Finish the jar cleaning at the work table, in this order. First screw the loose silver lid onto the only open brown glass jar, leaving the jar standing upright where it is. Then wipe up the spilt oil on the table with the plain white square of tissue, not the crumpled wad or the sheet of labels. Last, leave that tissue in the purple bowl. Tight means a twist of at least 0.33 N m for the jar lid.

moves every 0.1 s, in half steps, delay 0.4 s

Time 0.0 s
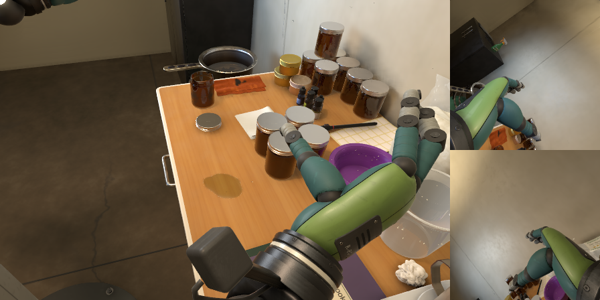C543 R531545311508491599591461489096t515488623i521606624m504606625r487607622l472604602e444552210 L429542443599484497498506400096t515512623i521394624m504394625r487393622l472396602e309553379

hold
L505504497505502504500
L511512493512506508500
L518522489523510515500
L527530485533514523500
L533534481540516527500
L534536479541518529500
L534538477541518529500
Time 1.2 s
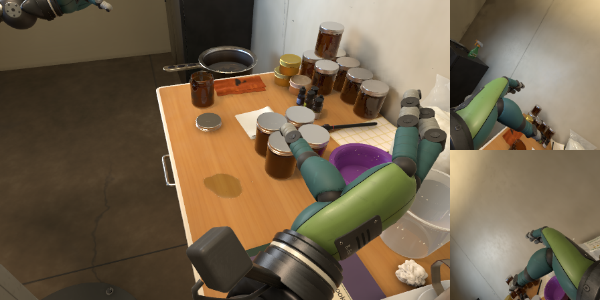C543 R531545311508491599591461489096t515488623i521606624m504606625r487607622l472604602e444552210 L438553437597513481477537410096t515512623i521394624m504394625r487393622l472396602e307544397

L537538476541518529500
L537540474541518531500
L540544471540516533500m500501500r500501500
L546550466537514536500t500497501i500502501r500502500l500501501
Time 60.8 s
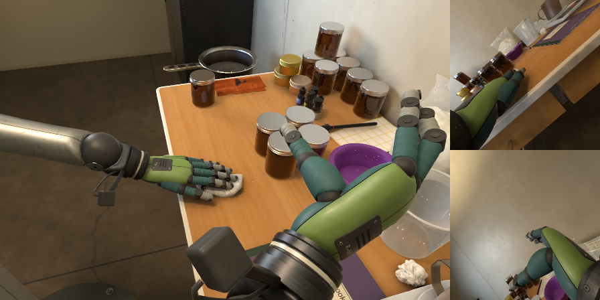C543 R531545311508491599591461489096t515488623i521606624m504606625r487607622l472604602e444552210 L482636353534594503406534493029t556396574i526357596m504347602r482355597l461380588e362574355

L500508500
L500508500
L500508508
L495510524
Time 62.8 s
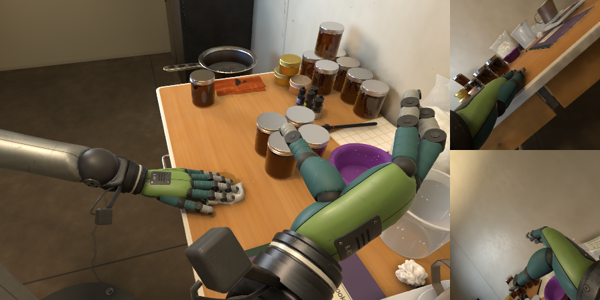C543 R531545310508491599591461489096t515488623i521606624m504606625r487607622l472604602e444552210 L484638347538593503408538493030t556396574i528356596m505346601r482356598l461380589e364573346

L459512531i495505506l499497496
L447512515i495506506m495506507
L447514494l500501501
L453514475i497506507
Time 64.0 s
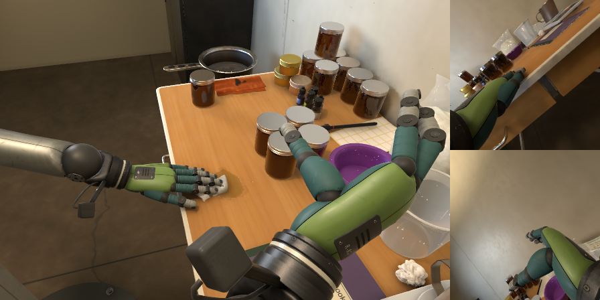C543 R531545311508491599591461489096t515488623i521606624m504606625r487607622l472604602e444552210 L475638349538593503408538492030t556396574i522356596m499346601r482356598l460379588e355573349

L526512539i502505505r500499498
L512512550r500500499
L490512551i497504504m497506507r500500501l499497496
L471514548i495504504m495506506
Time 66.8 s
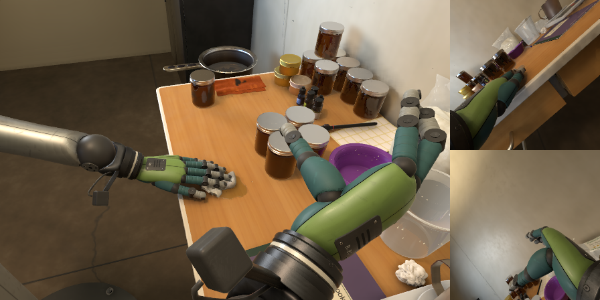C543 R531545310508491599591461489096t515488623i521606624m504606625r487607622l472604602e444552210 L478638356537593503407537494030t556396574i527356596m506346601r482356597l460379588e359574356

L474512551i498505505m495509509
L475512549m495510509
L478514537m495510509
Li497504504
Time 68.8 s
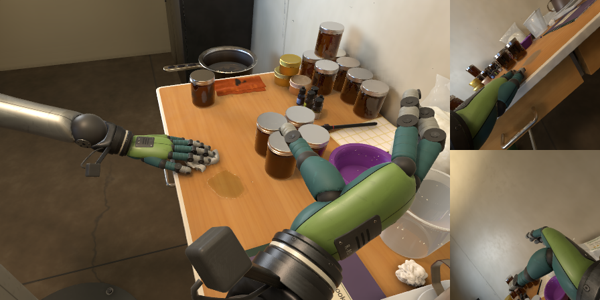C543 R531545311508491599591461489096t515488623i521606624m504606625r487607622l472604602e444552210 L470639373538593505408538494029t556396574i524357597m501347602r482356597l460380588e351572372

L498516458504502514500i505505505m509509510
L480516456i506505506m510510510
L482518450i506506506m510510511
L495518442i505506507m509510511
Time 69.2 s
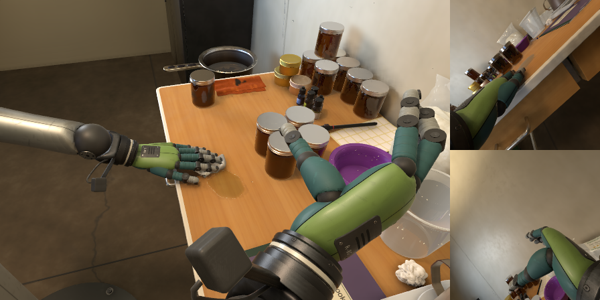C543 R531545310508491599591461489096t515488623i521606624m504606625r487607622l472604602e444552210 L475639366536593510407537494030t556396574i523356596m496347601r482356597l460380588e355574361

L513516443i505507507m510511512
L528518450i505507508
L539518470i505508508m509512511
L543516488
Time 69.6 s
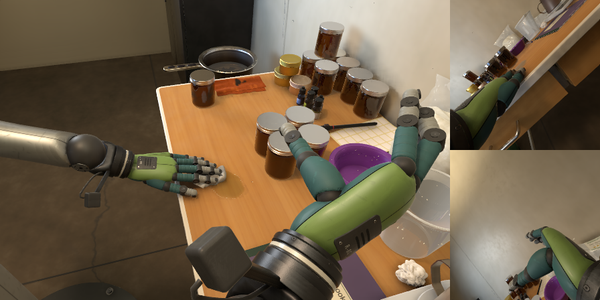C543 R531545311508491599591461489096t515488623i521606624m504606625r487607622l472604602e444552210 L474638357535593511407536494031t556396574i525355595m501346600r482356597l460380588e355573352

L538516512m506512511
L530518530i501506507
L513518548m500510509
L495518557i497505506m496509509
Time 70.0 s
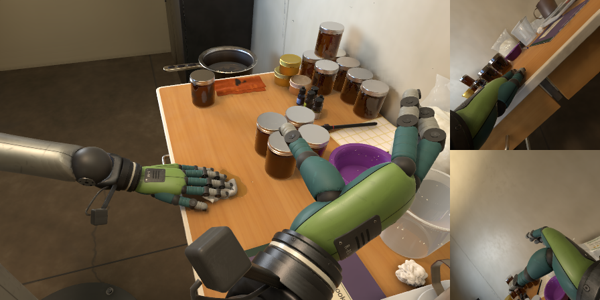C543 R531545310508491599591461489096t515488623i521606624m504606625r487607622l472604602e444552210 L481638350536593511407537494030t556396574i529356596m506347602r482356597l460379588e361572343

L477516556i495506506m493509510
L461518546i494506506m492509510
L449518530i493506506m491509510
L444518512m492510510
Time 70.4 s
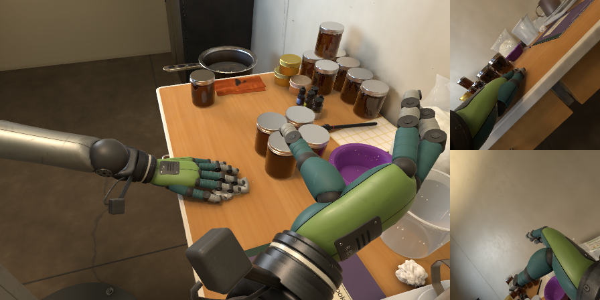C543 R531545310508491599591461489096t515488623i521606624m504606625r487607622l472604602e444552210 L486638356536593510407537496029t556396574i533357597m514348602r482356597l460379588e367573349

L456518486i496507507m493510510
L473520466
L490518457i501507508l500501501
L503518457l500498497
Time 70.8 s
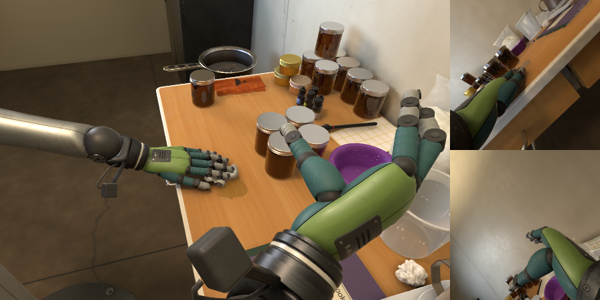C543 R531545311508491599591461489096t515488623i521606624m504606625r487607622l472604602e444552210 L479638363535593510407536497030t556396574i527356596m507346602r482356597l460379588e361574358

L511518464i505507508m506510510
L515518471i507507508m508510510
L519518481i508507508m510510510
L521516492i508507508m511509510
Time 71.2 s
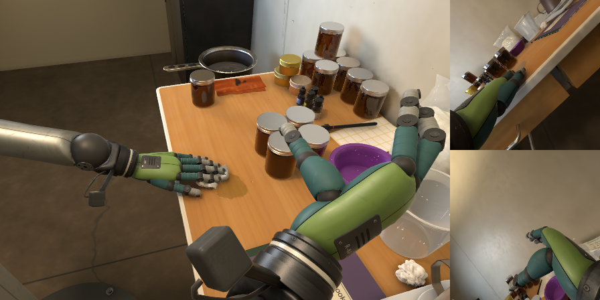C543 R531545311508491599591461489096t515488623i521606624m504606625r487607622l472604602e444552210 L476638358535593511407536494030t556396574i521356596m497347602r482356597l461380589e357573352

L518516503i507507507m510509509
L513518512i505507507m508509509
L506518521
L498518527m503508508
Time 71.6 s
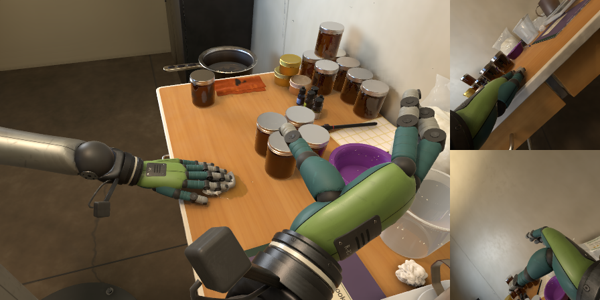C543 R531545310508491599591461489096t515488623i521606624m504606625r487607622l472604602e444552210 L480638354536593511407537494029t556396574i525357597m500348603r482356597l461379588e361573346

L487516528i497506506
L479516527i495506506m496507508
L470518524i494506506m494507508
L463518520i494506506m493507508
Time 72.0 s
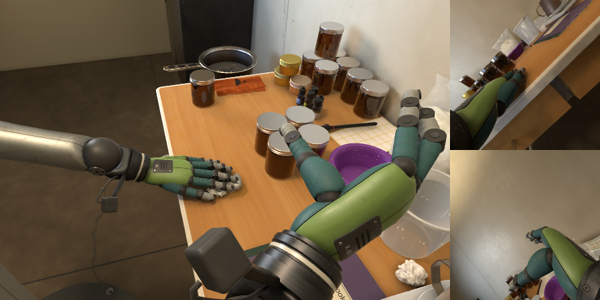C543 R531545310508491599591461489096t515488623i521606624m504606625r487607622l472604602e444552210 L483638356537592510407537496028t556396574i533357598m511348603r482356597l461379588e363573349

L458518506i494507507m493508508
L458518487m494509509
L471518466i497508508m496509509
L490518451
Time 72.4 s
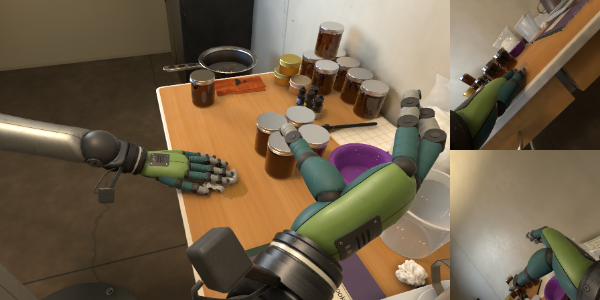C543 R531545310508491599591461489096t515488623i521606624m504606625r487607622l472604602e444552210 L479638361535593510407536496030t556396574i530356596m510346602r482356597l461379588e361574355

L510518449i503508509m502510509
L527518454i506508509m505509509
L539518470i507508509m507509509
L543516488i508508508m509508509
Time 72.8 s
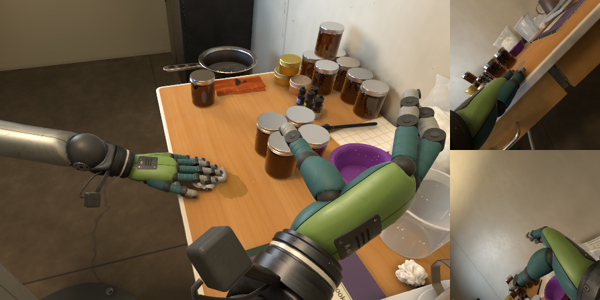C543 R531545311508491599591461489096t515488623i521606624m504606625r487607622l472604602e444552210 L474638357535593511407535495030t556396574i521356595m499346601r482356597l461379588e355573352

L539516510i507508508m508508509
L530516530i506508508m507508508l500501501
L513518546i503507507l499498497
L496518555m501507507
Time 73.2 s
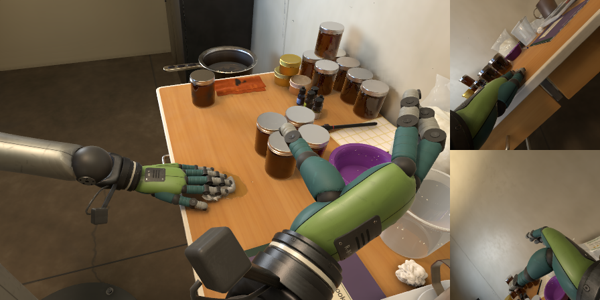C543 R531545310508491599591461489096t515488623i521606624m504606625r487607622l472604602e444552210 L481638350536593511407537494029t556396574i523357597m500347602r482356597l461379588e361572343

L475516555i496506507m497507507
L460516548i495506508m495507507e472504550
R500500500 L451518529i494507508m493507508
L446518511i494507508m493507508
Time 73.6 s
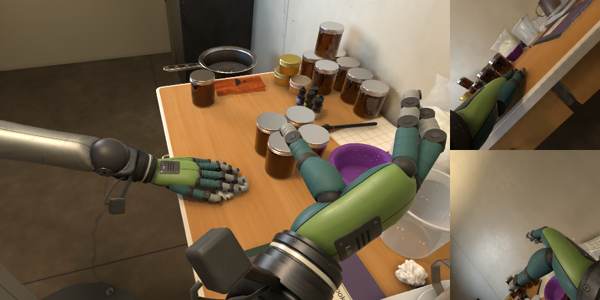C543 R531545310508491599591461489096t515488623i521606624m504606625r487607622l472604602e444552210 L486638356536593510407537496029t556396574i533357597m511348603r482356597l461380589e367573349

L450518487i495506507m494508508
L459518469i497508508
L482518457i499508508
L504518453i502509509m502508509
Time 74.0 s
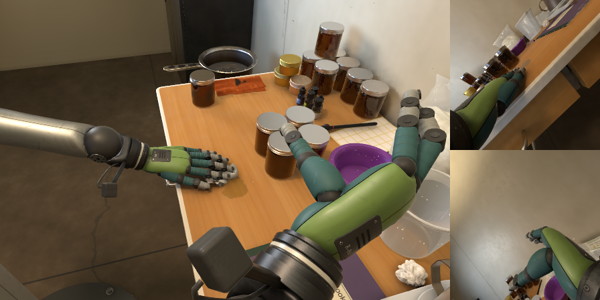C543 R531545310508491599591461489096t515488623i521606624m504606625r487607622l472604602e444552210 L479638363535593510407535496030t556396574i529356596m507346602r482356597l460379588e361574359

L519518460i505509509m505508509
L525518474i507509509m507508509
L525516487i508509509m508508509
L522516496i508508508m508508508
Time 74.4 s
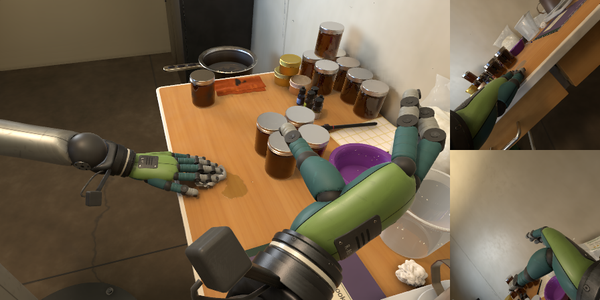C543 R531545311508491599591461489096t515488623i521606624m504606625r487607622l472604602e444552210 L474638358535593511407536494030t556396574i520356596m498347601r482356597l460379588e355573352

L517516505i507508508m508507508
L511518512i506507507m506507507
L505518518l500501501
L497516522m501506506l500498497
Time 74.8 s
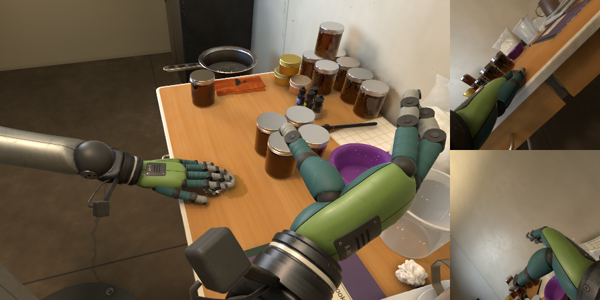C543 R531545310508491599591461489096t515488623i521606624m504606625r487607622l472604602e444552210 L480638354536593511407537494029t556396574i524357597m502347603r482356597l460379588e360573346

L489516524i499507507
L482518526i496506507m496506506
L475516532i494507507m495506506
L468516543i493507508m493506507
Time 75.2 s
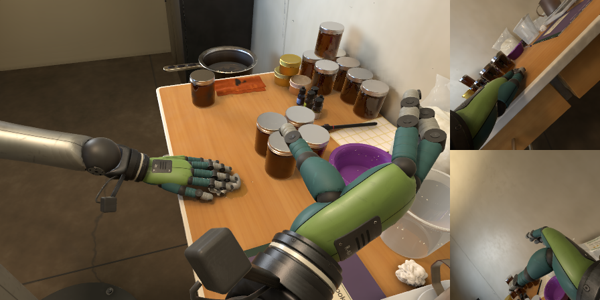C543 R531545310508491599591461489096t515488623i521606624m504606625r487607622l472604602e444552210 L482638356536593510407537496029t556396574i532358597m510348603r482356597l461380589e363573350

L466516548i493508508m493507507
L464518550i493508508m494507507
L466516550i494508509m495507507
L463516551i495508509m495507507
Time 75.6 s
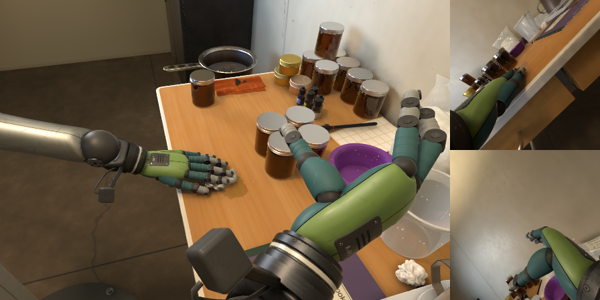C543 R531545310508491599591461489096t515488623i521606624m504606625r487607622l472604602e444552210 L479638361535593510407536497030t556396574i531356596m509347602r482356597l461379588e361574355

L466516548m496507508
L471518541
L479518527i497509510m497508508
L488516513i497510510
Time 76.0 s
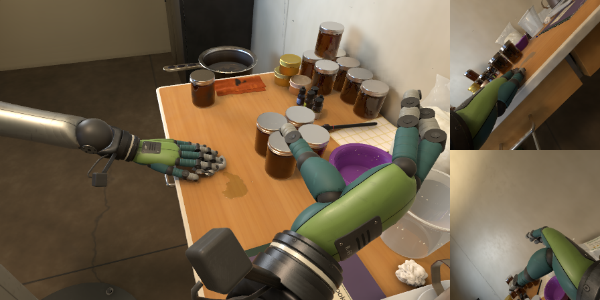C543 R531545310508491599591461489096t515488623i521606624m504606625r487607622l472604602e444552210 L473638371535593511406535497030t556396574i527356596m505346601r482356597l461379588e355574365

hold
Li497510510
Li497510510m498508508
hold
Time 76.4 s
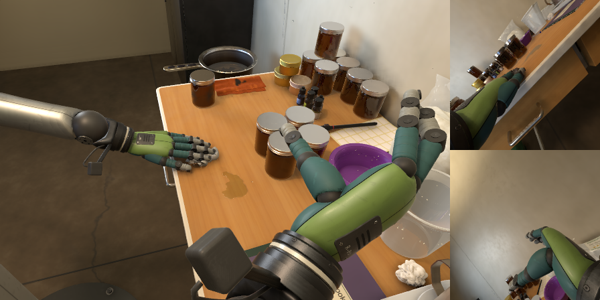C543 R531545310508491599591461489096t515488623i521606624m504606625r487607622l472604602e444552210 L469638377535593510407535497031t556396574i526355595m504346601r482356597l461379588e351572371

Li497511510m499508508
Li498511511
hold
Lm499508508
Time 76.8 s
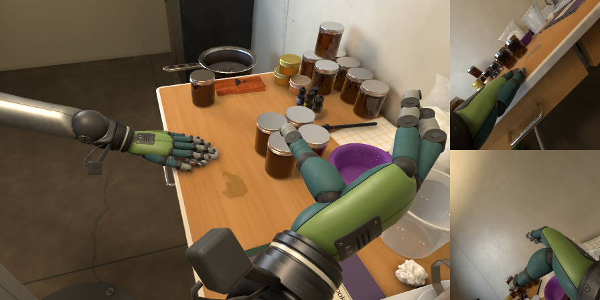C543 R531545310508491599591461489096t515488623i521606624m504606625r487607622l472604602e444552210 L469638377535593510407536497030t556396574i526356596m503347602r482356597l461379588e351572372

hold
hold
L499518498l500501501
L510518486l499498497
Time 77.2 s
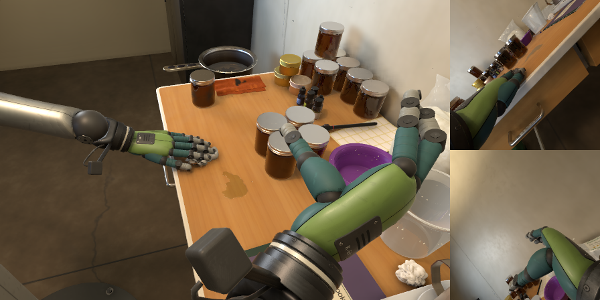C543 R531545310508491599591461489096t515488623i521606624m504606625r487607622l472604602e444552210 L469638377535593510407536497030t556396574i526356596m504347602r482356597l461379588e351572372

L524518476i499511511m500507508
L533518466
R502502501 L536518463i504510510m504506507
L537516461i506509509
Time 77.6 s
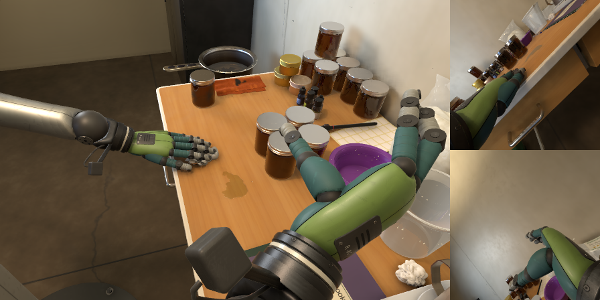C543 R531545310508491599591461489096t515488623i521606624m504606625r487607622l472604602e444552210 L470638377536593511407536496029t556396574i525357597m502347602r482356597l461380589e351573371

L538516459i507509509m505505506
L538516459i508509508m506505506
L538516459i508509508m506505505l500498497
L537518461i508508508m505505505
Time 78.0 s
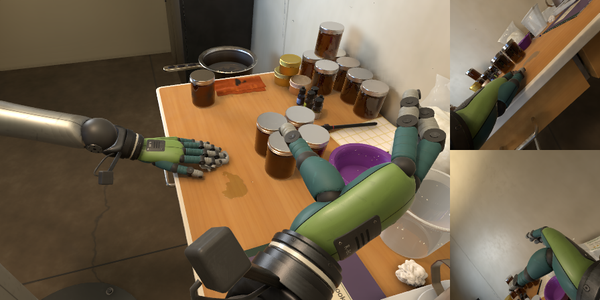C543 R531545310508491599591461489096t515488623i521606624m504606625r487607622l472604602e444552210 L477638371536593511407537495028t556396574i521358598m500348603r482356597l460379588e357574364

L536518463i508508508m505505504
L534516464i507508508m505504504
L527516460i506508508
L515516465m504504504e529496488
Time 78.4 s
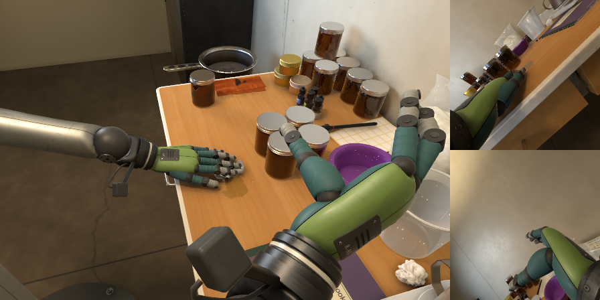C543 R531545311508491599591461489096t515488623i521606624m504606625r487607622l472604602e444552210 L486638363536593510407537494028t556396574i524358598m503348604r482356597l460379588e365574357

L504516474i505508508m503504504e515498507
R500500500 L501516475e512500508
L500516479m502504504e510500514
L494516473
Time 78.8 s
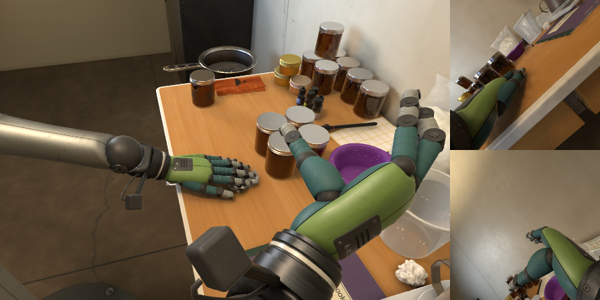C543 R531545311508491599591461489096t515488623i521606624m504606625r487607622l472604602e444552210 L493638356536593510407536494029t556396574i527357597m505347602r482356597l461380588e374573350

L480516469e492500498
L467516471i504509508
L456518493
L454518515m501505505
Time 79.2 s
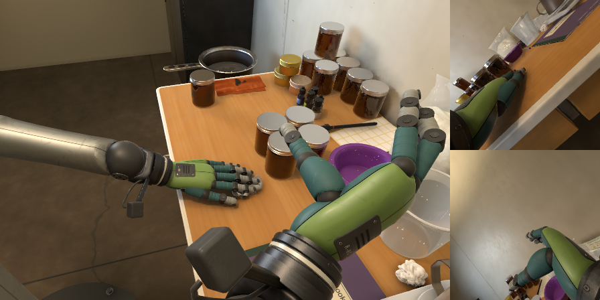C543 R531545311508491599591461489096t515488623i521606624m504606625r487607622l472604602e444552210 L494638353535593510407536494029t556396574i527356597m505347602r482356597l461380588e375572349

L458518535i501509509m499505505
L469518547i498509510m498505506
L484518552i496510510m496505506
L502518547i494510511
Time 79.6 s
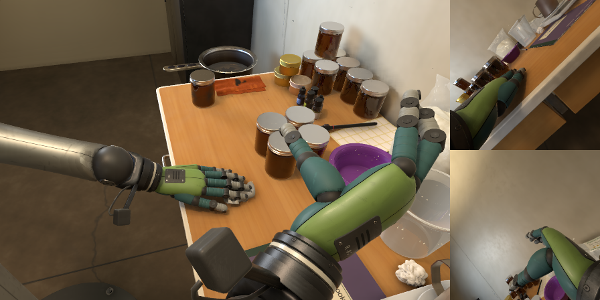C543 R531545310508491599591461489096t515488623i521606624m504606625r487607622l472604602e444552210 L488638349534593510407535495030t556396574i531356596m507346601r482356597l461380588e370573348

L519518533i493511511m495506507
L529518513i492510511m495506507
L531518487i492511511m495506507
L525518468i495511511m497506506
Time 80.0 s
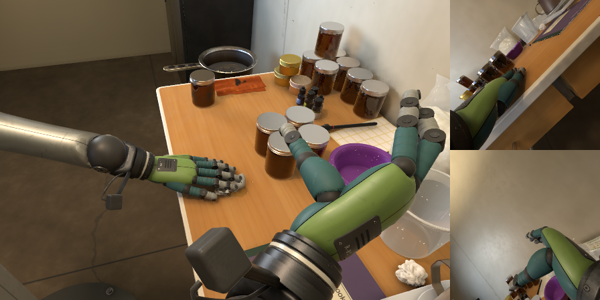C543 R531545310508491599591461489096t515488623i521606624m504606625r487607622l472604602e444552210 L484638358535593510407536497030t556396574i533356595m508346601r482356597l461380588e365574357

L510516461m500506506
L497516463m503505505
L487518469i506509510m505505505
L479518479i508509510m506505505
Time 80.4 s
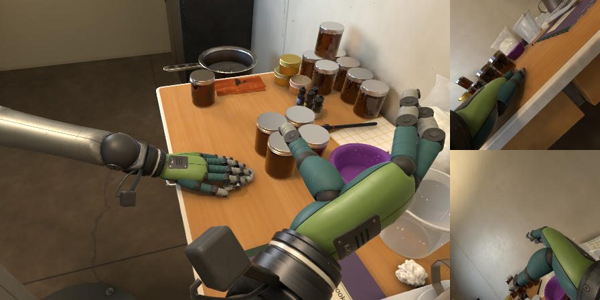C543 R531545311508491599591461489096t515488623i521606624m504606625r487607622l472604602e444552210 L491638358536593510407537496029t556396574i523357596m500347602r482356597l461379588e371574358

L473518492i509510510m507505506
L472518504i509510510m506505506
L472518516i507511511m505505506
L478518525i505511511
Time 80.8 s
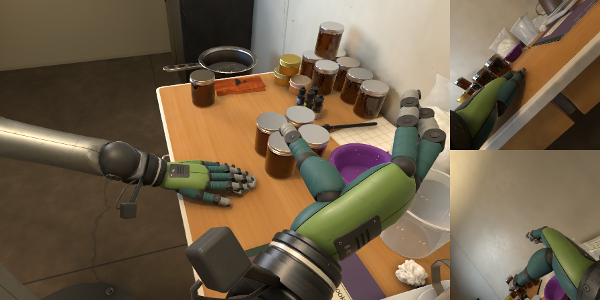C543 R531545310508491599591461489096t515488623i521606624m504606625r487607622l472604602e444552210 L491638352535593510407536494030t556396574i520356596m500347602r482356597l461379588e372573350

L485518527m500506507
L498518529i498512512m498507507e508502536
L506520529i495512512m496507507
L516520522i493512512m495507507
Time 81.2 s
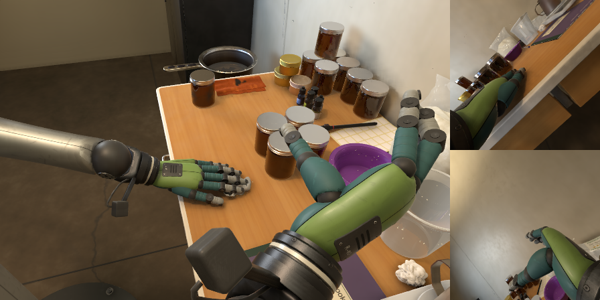C543 R531545310508491599591461489096t515488623i521606624m504606625r487607622l472604602e444552210 L487638354535593510407535495031t556396574i530355596m508346601r482356597l461379588e368573352

L526520504i491512512m494506506l500501501
L529520482i492511511m494505506
L522518463i494511511l499498497
L506518452l499496495
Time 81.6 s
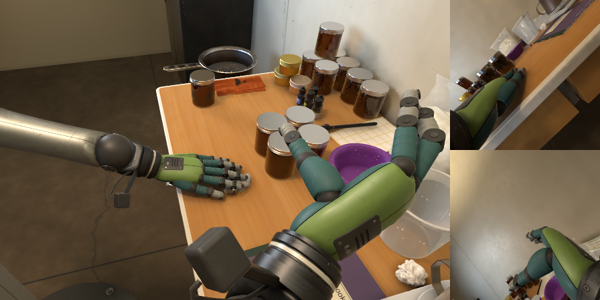C543 R531545311508491599591461489096t515488623i521606624m504606625r487607622l472604602e444552210 L488638358536593510407536497029t556396574i534357596m509347602r482356597l461379588e368574358

L487518454i503510510e502496471
L470518470i507510510m504504505
L455518490i508510510m505505505
L452518513i508510510m505505505
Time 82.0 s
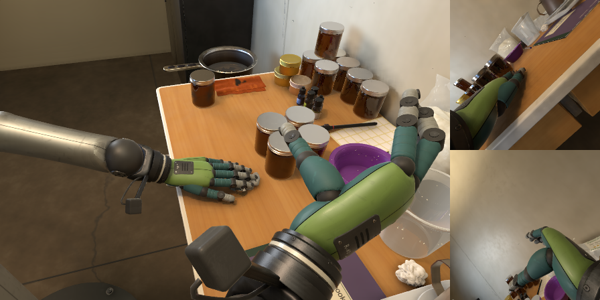C543 R531545311508491599591461489096t515488623i521606624m504606625r487607622l472604602e444552210 L494638354536593510407537495028t556396574i520358598m500348603r482356597l461381590e374573353

L456518533i506511510m504505505
L467518546i503511510m502505505l500501501
L482520553l500498497
L500520548i497511511m497505505
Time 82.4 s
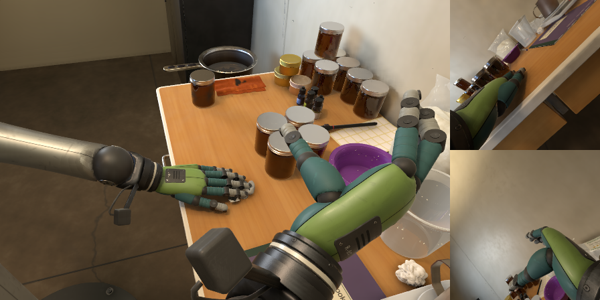C543 R531545310508491599591461489096t515488623i521606624m504606625r487607622l472604602e444552210 L488638349535593510407536495030t556396574i525357597m503347602r482356597l460379588e371573348

L519518535i494511511m496505505
L531518514i493511511m495505505
L537518488i492511511m495505505
L532518470e547494475
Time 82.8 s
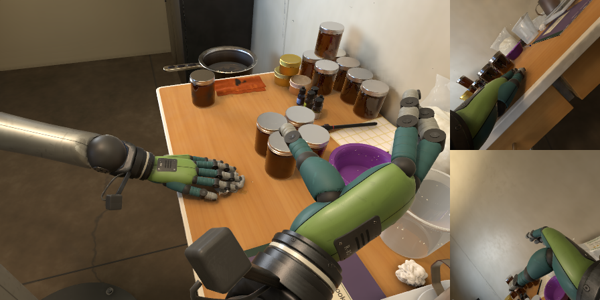C543 R531545310508491599591461489096t515488623i521606624m504606625r487607622l472604602e444552210 L484638357535593510407536497030t556396574i534357596m509347602r482356597l461380589e365574357

L517516457i498510511m499504505
L499516456i502510510
L481516465i505510510m503503504
L472516483i507510510m505504505
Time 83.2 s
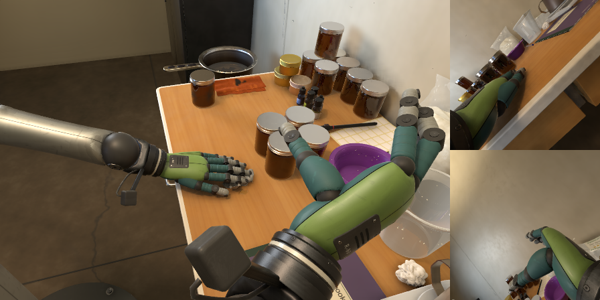C543 R531545311508491599591461489096t515488623i521606624m504606625r487607622l472604602e444552210 L491638358536593510407537496029t556396574i524357597m502348602r482356597l461379588e371574359

L466518494i508510510m505504504
L467518506i508510510
L469518520m503504505
L477518528i504511510
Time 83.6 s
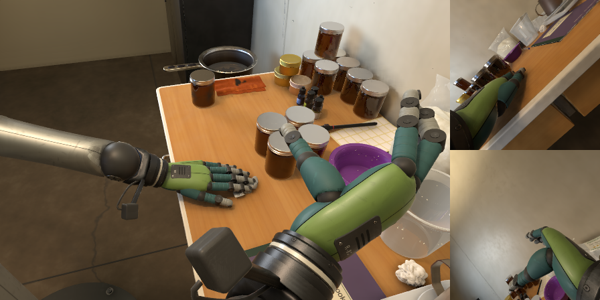C543 R531545310508491599591461489096t515488623i521606624m504606625r487607622l472604602e444552210 L491638352535593510407536494029t556396574i521357597m501347602r482356597l461379588e373573351

L486518531
L497518530i498512511m497505505
L508520523i495511512m496505505
L515520511i492511512m495505505
